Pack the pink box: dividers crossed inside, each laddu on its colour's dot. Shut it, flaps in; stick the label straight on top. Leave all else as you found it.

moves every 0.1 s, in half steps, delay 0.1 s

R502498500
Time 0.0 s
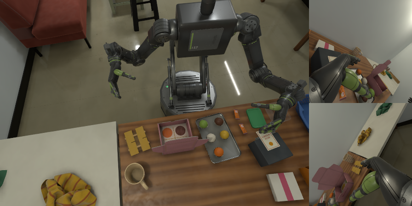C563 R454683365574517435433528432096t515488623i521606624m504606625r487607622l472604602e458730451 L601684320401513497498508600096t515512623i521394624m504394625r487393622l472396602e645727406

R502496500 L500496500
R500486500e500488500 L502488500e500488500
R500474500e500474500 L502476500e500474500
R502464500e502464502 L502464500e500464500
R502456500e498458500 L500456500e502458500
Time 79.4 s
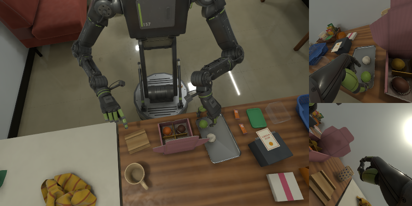C563 R449683316515564424550429451000t533578594i529610621m505540564r490537559l478537555e388679427 L548702325486598486428500570039t515490624i515417626m506456574r490460566l479461560e589677401

L500498502
L500500502
L500514500
L502528500
L504536499502500500500
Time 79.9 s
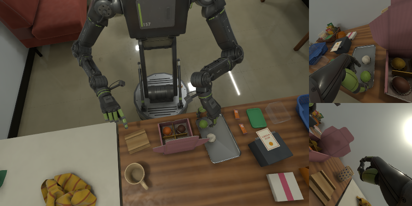C563 R449683316515564424550429451000t533578594i529610621m505540564r490537559l478537555e388679427 L548705325486598486428500570039t515490624i515417626m506456574r490460566l479461560e589678402

L504536499
L502530500
L500526502
L500514502
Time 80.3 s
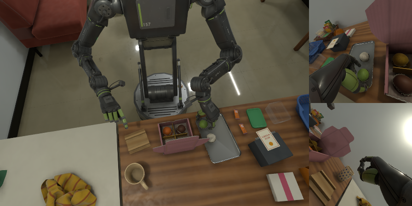C563 R449683316515564424551429451000t533578594i529610621m505540564r490537559l478537555e388679427 L548711324487598487428500570039t515490624i515417626m506456574r490460566l479461560e588679404

hold
hold
Lt500494500i500505500
Lt500488500i500511500
Lt500488500i500511500
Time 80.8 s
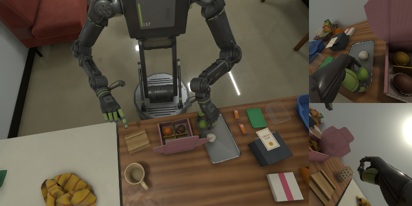C563 R449683316515564424550429451000t533578594i529610621m505540564r490537559l478537555e388679427 L548713324487598487428500570034t515487624i515419626m506456574r490460566l479461560e588679404

Lt500490500
L500496502t500499500m500500499r500500499l500500499e505494497
L500480502t500500499i500504499m500500498r500500498
L500462502t500499499i500505499l501500498
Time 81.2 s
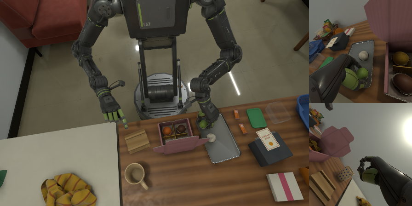C563 R449683316515564424551429451000t533578594i529610621m505540564r490537559l478537555e388679427 L548712325487598487428500570022t515479625i515427626m506456574r490460566l478461559e589679404

L500452502m500500498
L500446502r500500499
L500448502t500498500i500502500
L500458502
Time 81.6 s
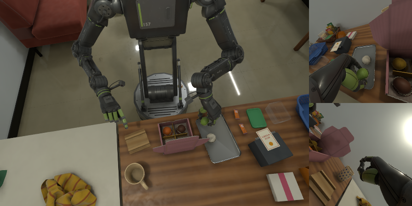C563 R449683316515564424551429451000t533578594i529610621m505540564r490537559l478537555e388679427 L548702324487598486428500570021t515479624i515430625m507456572r490460564l479461558e589677401

L500474502
hold
Lt500498500
hold
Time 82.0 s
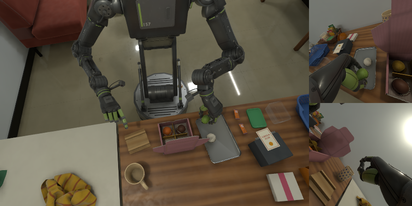C563 R449683316515564424550429451000t533578594i529610621m505540564r490537559l478537555e388679427 L548698325487598487428500570021t515479624i515430625m507456572r490460564l479461557e589676399

hold
L492496483496506503500
L480490465495512503500t500498500i500503500
L460480453493514504500e479488468
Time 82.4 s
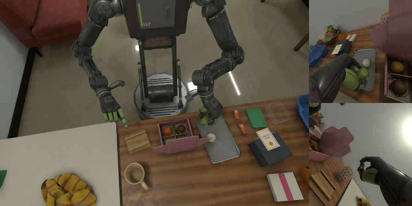C563 R449683316515564424551429451000t533578594i529610621m505540564r490537559l478537555e388679427 L547697322485598486430500572021t515479624i515430625m507456572r490460564l479461557e589675399

L439472453493512506500e464488456
L422470461495502505500t500497499i500503499
L410474470498492502500
L403484475502484500500t500497500
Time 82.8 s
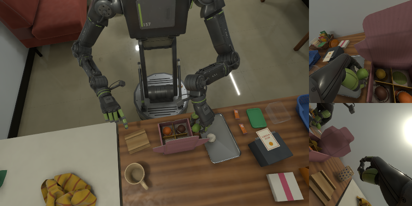C563 R449683316515564424551429451000t533578594i529610621m505540564r490537559l478537555e388679427 L533692312481597483434501575019t515478624i515431625m507456571r490460564l479461557e580673390

L401496474504478497500
L406506473504476497500
L417512473504476497500e397470464
L434514477504480497500e417466473
